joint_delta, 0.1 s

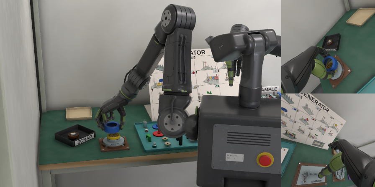R joints 114 9 -81 89 -103 96 -102, 477 47 996, 0 0 -100, 100 0 0, 96, tips 15 -12 123, 21 106 124, 4 106 125, -13 107 122, -28 104 102. L joints 159 -1 142 133 121 -22 116, 275 478 851, 1 0 -100, 10 -100 0, 51, tips 16 -13 124, 24 -80 125, 6 -79 125, -10 -43 55, -22 -42 50. Torso joints 232. Base. Camera -1287 89 1571, 92 16 -34, 17 -98 -1

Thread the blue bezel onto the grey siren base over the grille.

R500500500499500500500500 L498498521501563443527485t501482497i499510499m500510498r500500500l501501500 B500500500
